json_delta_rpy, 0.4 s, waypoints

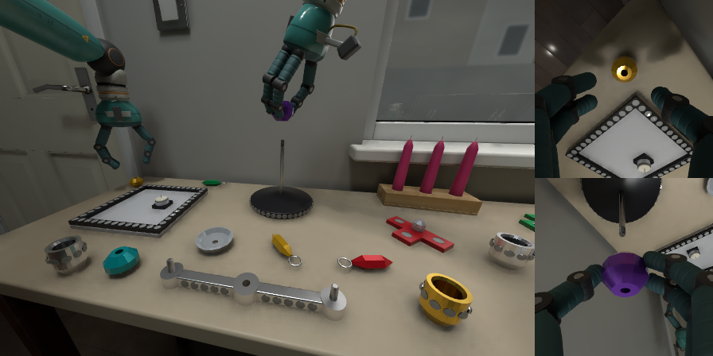R 570 50 206, 21 34 -91, -86 52 0, 35, tips 0 -26 145, 12 25 146, -12 26 146. L 599 457 77, -1 0 -100, 69 -73 -1, 50, tips 0 34 146, 12 -33 147, -12 -33 147. Base. Head 10 20. Camera 189 16 201, 93 16 -34, 17 -98 0

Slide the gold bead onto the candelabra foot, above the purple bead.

{"right": {"position": {"x": -0.2, "y": -0.1, "z": 0.2}, "grip": 0.16, "thumb": {"thumb_x": 0.0, "thumb_y": 13.8, "thumb_z": -4.1}, "index": {"index_x": 0.0, "index_y": -8.1, "index_z": -2.0}, "middle": {"middle_x": 0.0, "middle_y": -12.4, "middle_z": -3.6}}, "left": {"position": {"x": 1.8, "y": 2.9, "z": -3.8}, "rotation": {"roll": 0.2, "pitch": -0.2, "yaw": 0.6}, "thumb": {"thumb_x": 0.0, "thumb_y": 0.3, "thumb_z": 0.0}, "index": {"index_x": 0.0, "index_y": -0.4, "index_z": 0.1}, "middle": {"middle_x": 0.0, "middle_y": -0.4, "middle_z": 0.1}}}
